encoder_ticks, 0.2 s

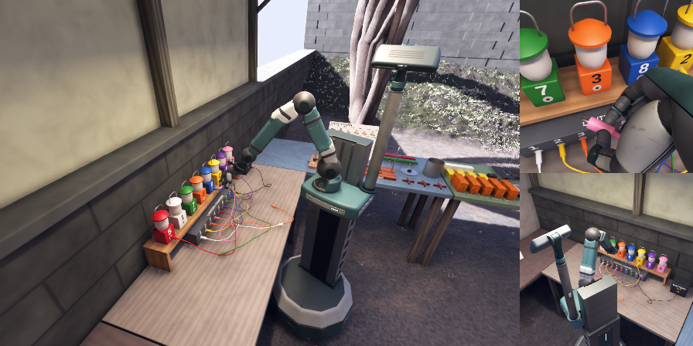R joints 55 20 124 -1 64, 394 -411 1021, 59 10 -80, -21 -94 -27, 1, tips 18 35 106, 18 57 108, 7 45 63. Torso joints 688. Base. Camera 1078 433 1752, -65 -56 -51, -66 75 2
2673,2280,3456,2042,2771,1,18,35,106,18,57,108,7,45,63,688,0,0,2048

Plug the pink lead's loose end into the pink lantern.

2758,2285,3441,2070,2783,0,20,48,99,21,44,100,7,45,63,688,0,0,2048
